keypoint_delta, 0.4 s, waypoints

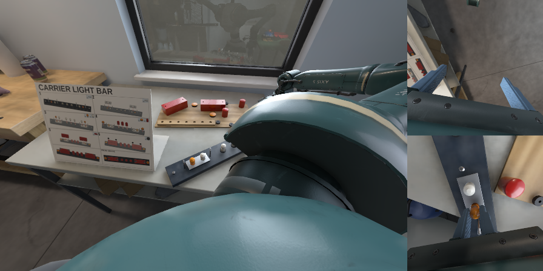R 305 418 477, 0 100 0, -49 0 87, 18. L -498 189 20, 0 100 0, -62 0 -78, 110. Base. Head -52 46. Camera 474, 0 72 70, 100 0 0

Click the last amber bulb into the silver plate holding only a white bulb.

R500515500496500507504500493 B500500500
